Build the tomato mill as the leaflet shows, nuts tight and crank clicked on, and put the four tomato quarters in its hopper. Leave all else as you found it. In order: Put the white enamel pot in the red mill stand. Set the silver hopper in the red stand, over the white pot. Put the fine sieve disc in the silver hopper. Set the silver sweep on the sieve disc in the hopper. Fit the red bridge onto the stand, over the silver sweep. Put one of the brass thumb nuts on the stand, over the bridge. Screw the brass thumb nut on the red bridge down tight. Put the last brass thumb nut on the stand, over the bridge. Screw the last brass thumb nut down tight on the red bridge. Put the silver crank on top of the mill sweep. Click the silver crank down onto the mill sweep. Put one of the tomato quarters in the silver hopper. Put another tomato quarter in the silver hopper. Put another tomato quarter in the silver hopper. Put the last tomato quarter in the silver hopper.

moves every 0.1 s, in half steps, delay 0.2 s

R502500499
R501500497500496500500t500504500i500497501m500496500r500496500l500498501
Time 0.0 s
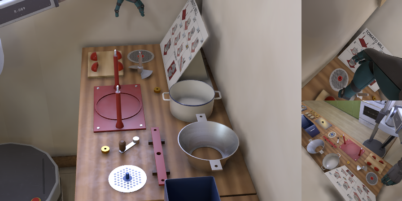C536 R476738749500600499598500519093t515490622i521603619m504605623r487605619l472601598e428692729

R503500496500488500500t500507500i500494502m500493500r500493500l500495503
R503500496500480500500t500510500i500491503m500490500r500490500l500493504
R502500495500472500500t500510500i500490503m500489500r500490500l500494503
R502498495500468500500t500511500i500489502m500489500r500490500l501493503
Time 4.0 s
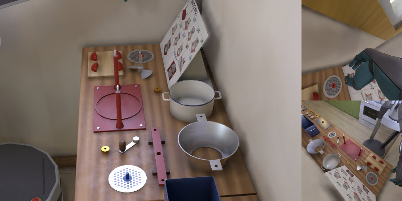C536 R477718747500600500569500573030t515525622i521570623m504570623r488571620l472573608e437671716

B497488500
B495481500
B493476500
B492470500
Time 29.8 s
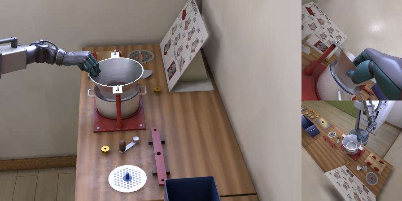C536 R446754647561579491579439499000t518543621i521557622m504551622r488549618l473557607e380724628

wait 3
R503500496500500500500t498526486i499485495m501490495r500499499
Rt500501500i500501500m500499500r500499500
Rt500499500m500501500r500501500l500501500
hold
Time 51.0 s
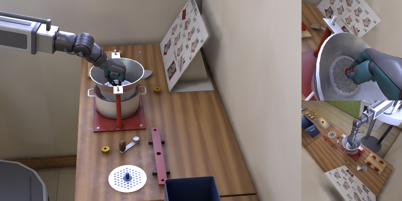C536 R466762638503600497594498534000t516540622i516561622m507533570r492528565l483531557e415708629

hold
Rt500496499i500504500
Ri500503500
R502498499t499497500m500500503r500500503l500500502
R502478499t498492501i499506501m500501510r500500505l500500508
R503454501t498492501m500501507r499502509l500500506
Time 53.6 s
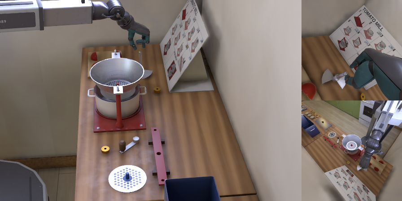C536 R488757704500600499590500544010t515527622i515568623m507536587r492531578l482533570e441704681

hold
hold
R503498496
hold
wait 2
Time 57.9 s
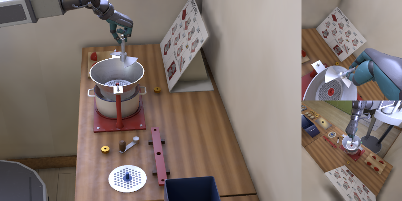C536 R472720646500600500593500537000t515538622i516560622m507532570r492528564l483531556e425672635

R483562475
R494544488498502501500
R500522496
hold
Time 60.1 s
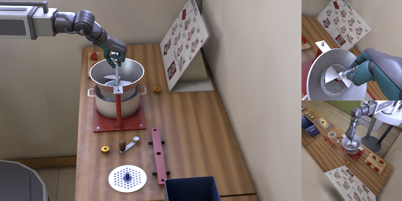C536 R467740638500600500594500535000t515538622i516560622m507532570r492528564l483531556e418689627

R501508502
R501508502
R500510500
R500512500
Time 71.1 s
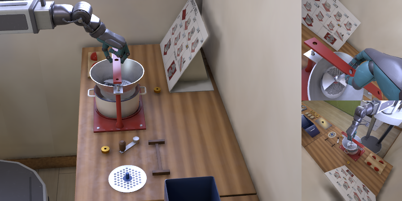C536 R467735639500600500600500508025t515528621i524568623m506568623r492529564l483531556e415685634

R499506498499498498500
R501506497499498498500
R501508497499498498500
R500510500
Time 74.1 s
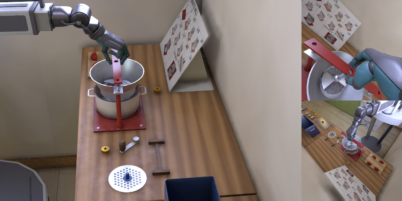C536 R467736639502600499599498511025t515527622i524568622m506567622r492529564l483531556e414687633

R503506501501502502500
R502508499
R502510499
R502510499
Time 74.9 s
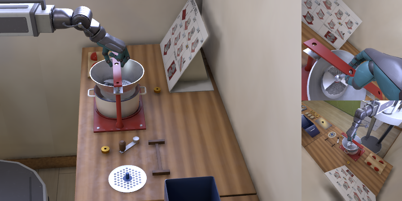C536 R467739639501600499600499509025t515527622i524568622m506567622r492529564l483531556e415689634

R502510499
R503510501
R503510501
R502510499t502519494m500491497
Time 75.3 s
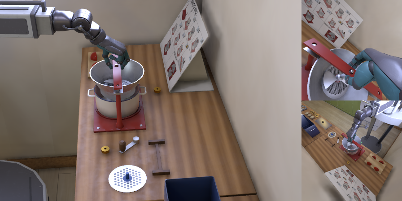C536 R467741639501600499600499509025t515527622i524568622m506567622r492529564l483531556e415691634

R502510499
R502510499
R502510499
hold
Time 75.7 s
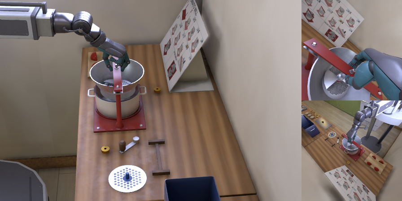C536 R467744639501600499600499509025t515527622i524567622m507567622r492529564l483531556e415693634

hold
hold
hold
hold
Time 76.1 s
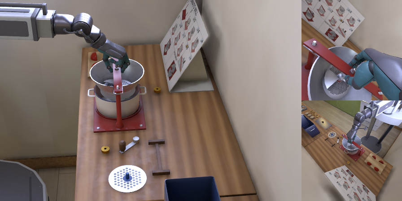C536 R467745639501600499600499509025t515528622i524567622m507568622r492529564l483531556e415694634

R503502501t501510497i499496499m500496498r500500499
Rt500499500i500499500m500499500r499500500l500500499
Ri500501500m500501500r499500500l499500500
Rr500500499l500500501
Rt500500499i500501500m500501500r501500500l501500501
Rt500499500i500502500m500502500l501500500
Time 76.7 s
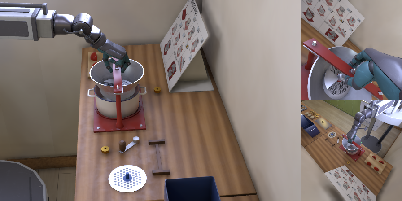C536 R468745639501600499600499509028t515525622i524569622m507569623r492529564l483531556e415694634

Rt500495500i500505500m500505500r500500501l500500501
Rt500494500i500506500m500505500r499500503l500499505
Rt500496500r499501509l499500510
R500496500i500501500l500500506
R500476500r499501506l500501508
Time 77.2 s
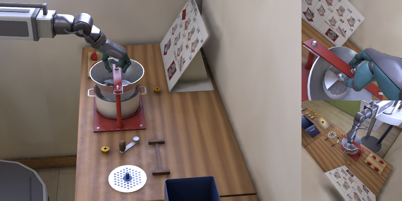C536 R468745639501600499600499509038t515520622i524574623m507574623r492529567l483531559e415694634

R502456499t500502500i500500501m499499500r499502506l500502507
R502450495i500502500m499500500
R498454487t501513498i500496500m499494499r500501500l500501502
R492462462t500501500i500498500m500499500r501500500l500500502
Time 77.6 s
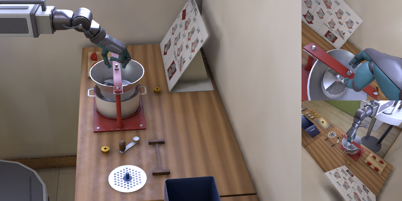C536 R467739639501600499600499509039t515521622i524575623m506574623r491531577l482532568e415690634

R485472431t501509498i499493499m500495499r500499498l501500500
R480484407t500495501i500501500m500502501r500499500l500500501
R479492396i500501500r499500500
R482502395498494501500
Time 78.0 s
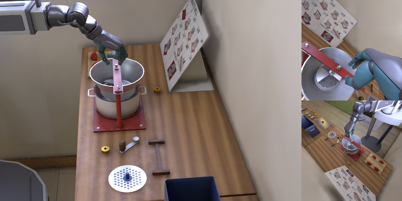C536 R465731628501600500600499509027t516528621i523571623m506570622r491531578l482532570e413683627

R485514395498486501500
R486528397499478503500
R488538401499472503500r501500499
R492550405500470500500
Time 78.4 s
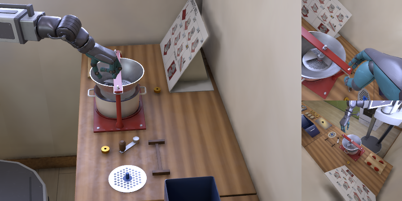C536 R460732605501600500599499517035t515523622i523573623m506573623r491531579l482532570e410683607

R496562412500470500500
R497574423498470501500
R499582433498470501500
R501590445499470503500
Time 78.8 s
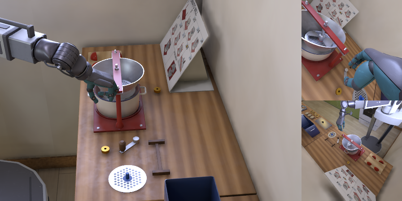C536 R458745584500600500592500539035t515522622i523573623m506573623r492531578l482532570e412692585

R504596455499470503500
R503598467498472501500
R503594479498476501500
R501574488498486501500
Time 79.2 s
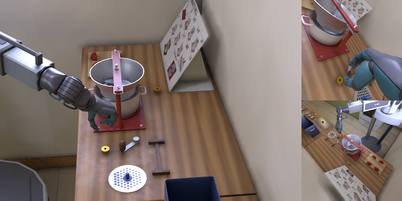C536 R458765573500600500581500559035t515522622i523573623m506573623r492531578l482532570e417708568

R503548496
R503524501500498500500
hold
hold
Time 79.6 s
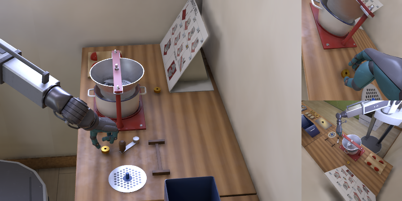C536 R458779570499600500575501566035t515522622i523573623m506573623r492531578l482532570e420722563

hold
R501512502500502500500
R499526503t500502500i500499500m500498500
R499528503t500505500i500496500m500494500
R501524502
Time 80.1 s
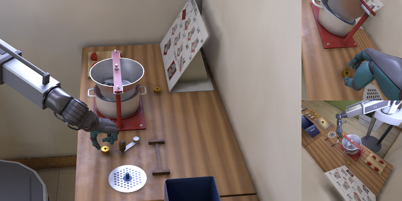C536 R458781571500600500575500566035t515522622i523573623m506573623r492531578l482532570e421724563

R501514502t500505500i500496500m500494500
Rt500504500i500496500m500494500
Rt499499500i500496500m500499500
Ri500496500
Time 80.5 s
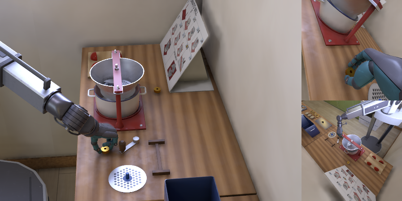C536 R458786571500600500575500566026t516527622i523569623m506567623r492531578l482532570e420728563

R503502501i500496500
Ri500496500
Ri500495499
Rt500503499i500499500m500498499
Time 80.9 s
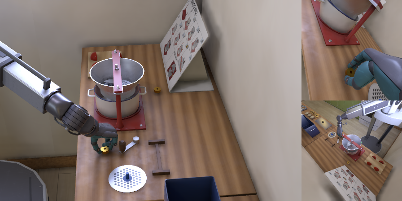C536 R458786571500600500575500566025t515526622i523564623m506567623r492531578l482532570e420728563

Rt501508498i500499500m500496499r500499498l501500499
Rt501509498r500499496l501499497
R500496500i499497499m500496498l502499496
R503476501t501508498i499495499m500495498r500499496l502499496
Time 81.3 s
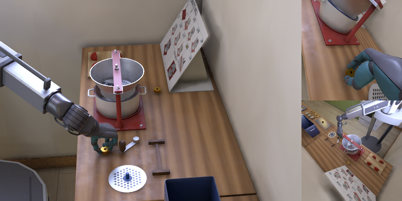C536 R458786571500600500575500566023t515526622i524562623m506566623r492531578l482532570e420729563

R506452504t501509498m500494498r500499496l502500496
R522430509r500499496l501499496
R541414515t501511497i499495499m500494498r500499496l501499496
R555412524t501512497i499495499m500493498r500499496l500499496
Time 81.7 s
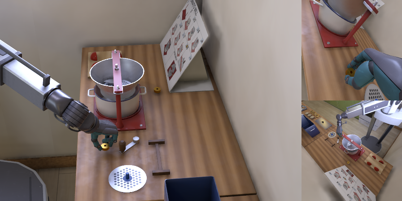C536 R459780571500600500575500566021t515527622i523562623m506565623r492530573l483531565e421724564

R563418531t501514496i499494499r500499496
R564422537r500499496
R563424544m500493497r500499496l501501499
R556424552500496500500r500500496l501501499
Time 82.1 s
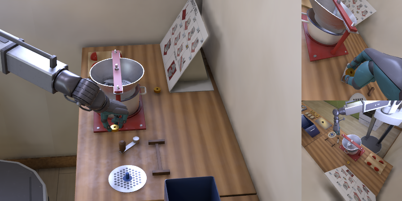C536 R470762576499600500575501566020t515527622i523561623m506565623r492529569l483530560e430708567

R543426561500490500500
R520432571500484500500t502514496l500501499
R493440575502478499500
R463456573502476499500r499500497
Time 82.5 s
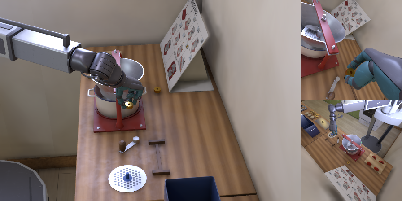C536 R481745587499600499573501569020t515527622i523561623m506565623r492528566l484530558e442693576

R442474563500478500500
R447492545500484500500
R464504525
R480506510503496501500
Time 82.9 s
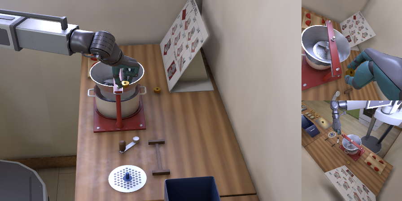C536 R475735602499600499560501580020t515527622i523561623m506565623r492528564l483531556e438685588

R495504503
hold
hold
hold
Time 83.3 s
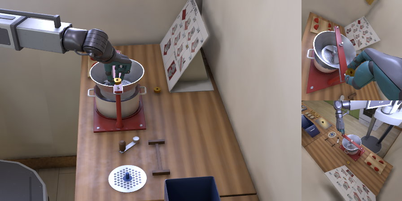C536 R469735606500600500557500582020t515527622i523561623m506565623r492528564l483531556e434686590

R502504499
R503508501
R501510502
R501512502503500501500
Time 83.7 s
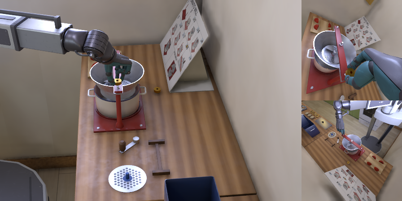C536 R470736606499600500557500582020t515527622i523561623m506565623r492528564l483531556e434686590

R502512499
R502512499500500500500
R501510502
R501510502
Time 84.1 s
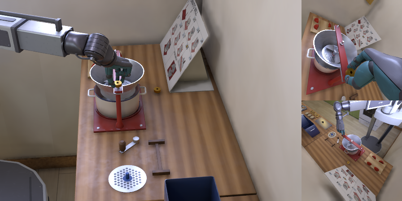C536 R470739606499600501557499582020t515527622i523561623m506565623r492528564l483531556e434688590

hold
R502498499
hold
hold
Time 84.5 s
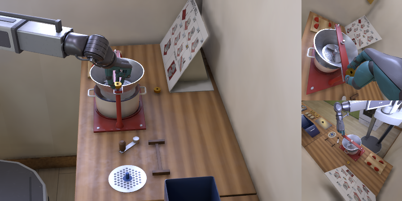C536 R469740606499600501557500582020t515527622i523561623m506564622r492528564l483531556e434690590

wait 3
R503500501500524500500t502517494i499494498m499492497r500501499l501500501
R503500501500550500500t503527489i498489497m499487495l501500502
R501500502500578500500t504532486i498485496m499484493
R504500503498598501500i498484495m500483493l500500501
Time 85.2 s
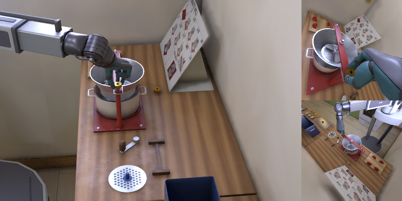C536 R470739606499600501563500578020t515528622i523561623m506565623r492529564l483531556e432689591

R504500503498606501500
R501500502498610501500m499482492
R501500502498610501500i497487496m498482492r500500498
R501502502498608501500t505528488i497487496m498482492
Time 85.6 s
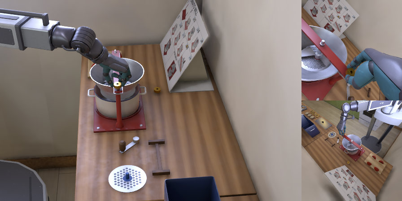C536 R470740606499600501598501520018t514529622i524560622m507565623r492529565l483531557e421689604

R501502502498608501500t505525489i497488496m500483493l501500500
R501500502498610501500t505525490
R501500502499610503500t505526489i497485496
R501502502499610503500t505529487i497483495m498480491
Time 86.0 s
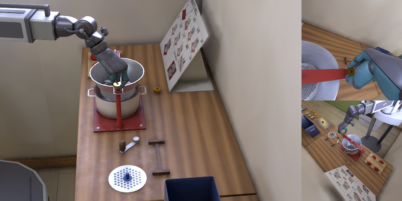C536 R471740606500600502581501442018t514530621i524561623m505566623r492529564l483531557e421689622

R499502503498612505500
R499502503500610504500t504522491i498487496m499484493
R499502503500610504500t500508498i499496499m502495499r500500499
R497500504500608504500t499500500i500501500m502501500r500500501
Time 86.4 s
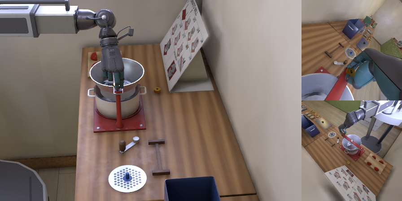C536 R471739605501600501511501401018t515530621i524562623m505566623r492529564l483531556e439689633

R500500504502588504500t499499500m501501500r499500500
R500500504502558504500i499500500m500501500r500500499
R500500504502504504500t500499500r500500499
R500502504502450504500t500497500i499501500m500501499
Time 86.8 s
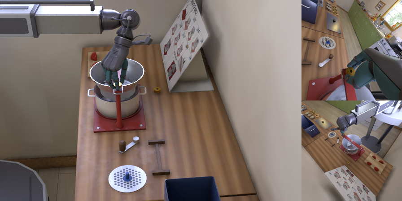C536 R471739605501600500439500421023t515529622i525565623m507569624r492529564l483531556e459689631

R500502504501416502500t500494500i499506500m500505499r500500503l500499503
R500500504501398502500t500493500i499509499m500507499r499501506l500500505
R500500504501390502500t500496500m500504499l500501510
R499500503502388499500i500503499m499500500l500501509
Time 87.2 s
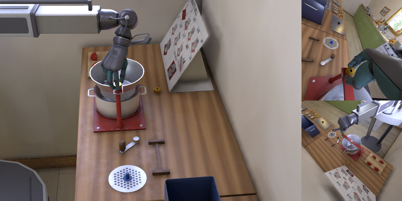C536 R471740606500600500461500408029t515526622i524569623m507571623r493529565l483531557e453689633

R498500501501388497500i500499500m500498500r500500506l500500503
R496500502499388498500m500498500r500500505l500500504
R496500502499388498500l500501504
R498500501501388497500r499502503l500502505
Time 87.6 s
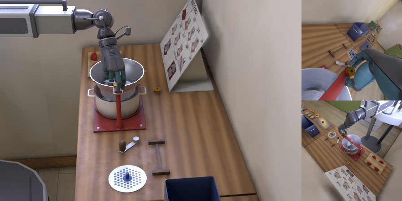C536 R471740606499600501542502409037t515522622i524575622m506574623r492530573l482531565e431689631

R499500498501390497500r500501502l500501502
R499500498501390497500r500501501l500501502
R499500498502390499500
R501500497502388499500
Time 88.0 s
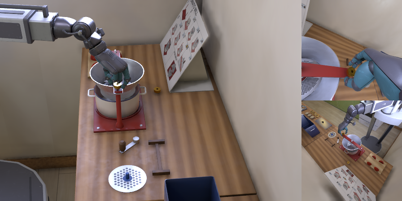C536 R470740607499600501596501471036t515522622i523573623m507573623r491531578l482532569e419689616

R501500497502386499500
R501500497502392499500t500501500m500499500
R503502496502418499500t500504500i500496500m500495500
R503504496502450499500t500508500i500493500m500492500
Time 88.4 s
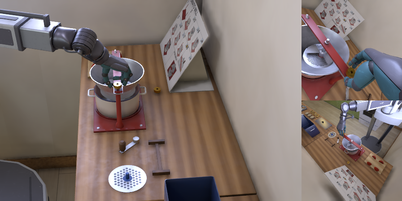C536 R469740606499600500586501551036t515522622i523573623m507573623r492532578l482532570e425689597

R501502497502496499500t500510500i500490500m500490500
R502500499500540500500t500503500i500496500m500495500
R501500502500576500500t500497500i500496500m500501500
R501502502500598500500t501507498m499495498
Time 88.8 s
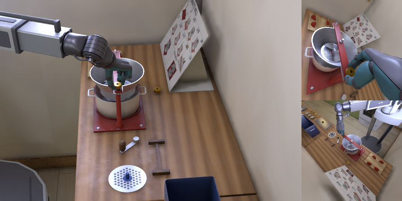C536 R470740605500600500563500578024t515528622i523567623m507567623r492532578l482532570e432690590

R501502502500608500500t502520494i499491498m499488496r500499496l501499497
R503500501500610500500t504530488i498485496m499482493
R503500501498610501500t503531486i497484495m499480492r500499496l502499496
R504500500498610501500i497483495m499479491r500499496l502500496
